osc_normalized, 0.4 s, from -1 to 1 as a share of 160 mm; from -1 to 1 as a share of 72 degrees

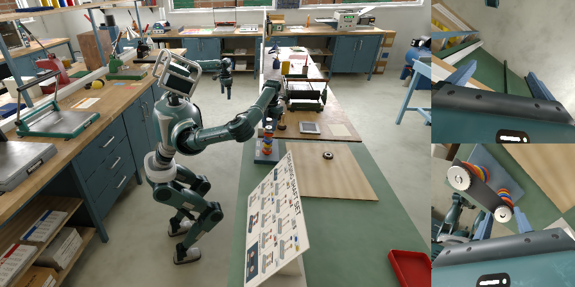R 437 -274 192, 0 0 -100, 47 -88 0, 46. L 412 284 161, 0 0 -100, 0 100 0, 110. Base. Camera -134 -1245 807, 24 81 -54, 95 -31 -4

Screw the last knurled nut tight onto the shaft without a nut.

[0.000, 0.000, 0.001, -0.001, -0.001, 0.667, 0.16, 0.000, 0.000, 0.000, 0.000, 0.000, 0.000, -1.00, 0.000, 0.000, 0.000]
